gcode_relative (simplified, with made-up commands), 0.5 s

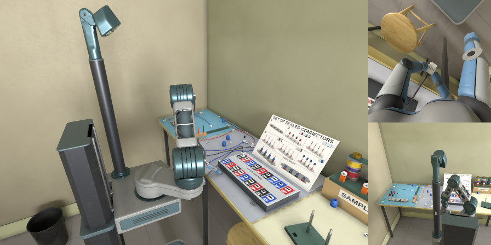R 351 125 -19, 29 -3 -96, 13 99 1, 17, tips 0 -18 157, 107 0 151, 0 18 157, -107 0 151. Base. Camera -29 -686 731, 31 86 -40, 93 -36 -5

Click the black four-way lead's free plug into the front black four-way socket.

G91 G1 X4.0 Y-2.8 Z70.6 A0.1 B-0.5 C0.5 S2.1
M100 (thumb) 0.0 -2.7 1.2
M100 (index) -1.5 0.0 1.1
M100 (middle) 0.0 3.2 1.3
M100 (ring) 0.2 0.0 -0.2
